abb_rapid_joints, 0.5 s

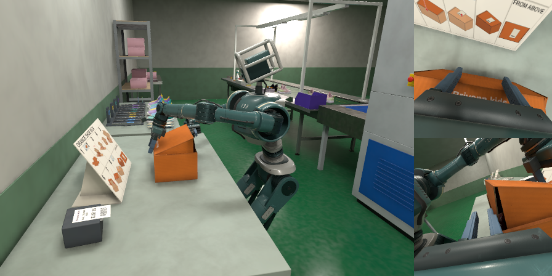R joints 40 69 -59 118 -16 44 -93, 359 -102 156, 0 100 0, 99 0 -11, 22. L joints 102 9 -103 72 -94 74 65, 592 8 131, 36 0 -93, 1 -100 0, 90. Torso joints 338. Base. Camera 548 1326 587, -18 -94 -30, -98 18 1
T_ROB_R: MoveAbsJ [39.9,68.7,-59.4,118.3,-15.8,44.2,-93.3], vmax, fine, tool0;
T_ROB_R: g_MoveTo 22.0;
T_ROB_L: MoveAbsJ [102.2,8.9,-103.1,71.7,-94.1,73.8,64.7], vmax, fine, tool0;
T_ROB_L: g_MoveTo 90.0;
Set_torso [337.8];
Set_base [0.0,0.0,0.0];

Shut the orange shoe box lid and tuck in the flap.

T_ROB_R: MoveAbsJ [40.4,69.1,-60.0,118.9,-15.3,43.8,-90.2], vmax, fine, tool0;
T_ROB_R: g_MoveTo 22.2;
T_ROB_L: MoveAbsJ [103.1,8.9,-102.5,71.5,-93.4,74.7,64.1], vmax, fine, tool0;
T_ROB_L: g_MoveTo 90.1;
